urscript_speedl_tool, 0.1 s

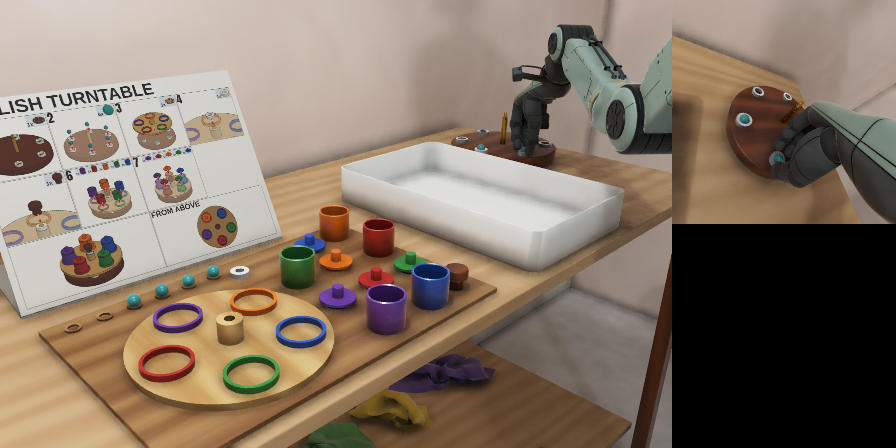R 417 386 1388, 0 100 0, -8 0 100, 20, tips 19 36 149, 31 76 151, 8 76 150, -13 48 79. Base. Camera 1245, 0 38 92, 100 1 0

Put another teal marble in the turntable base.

speedl(in_tool([0.000, 0.001, -0.043, 0.00, 0.00, 0.00]), a=5)
rq_move(210)
set_thumb([0.000, 0.000, 0.000])
set_index([0.000, 0.000, 0.000])
set_middle([0.000, 0.000, 0.000])
set_ring([0.000, 0.000, 0.000])
set_base([0.000, 0.000, 0.00])
